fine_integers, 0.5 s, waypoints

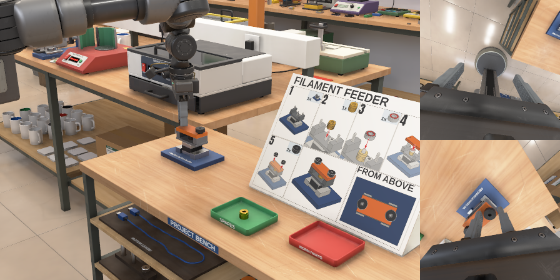R 573 -230 106, 0 0 -100, 61 79 0, 34. L 373 105 333, 0 0 -100, 0 -100 0, 110. Base. Camera -421 -1260 596, 68 64 -36, 68 -73 -1
57284,-22976,10627,10109,29722,1,3391,37297,10467,33341,31411,18,-3,11000,0,0,0

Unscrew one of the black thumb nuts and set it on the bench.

57341,-23000,10563,25404,18424,-3,3391,37305,10441,33336,31408,20,0,11000,-2,0,-1
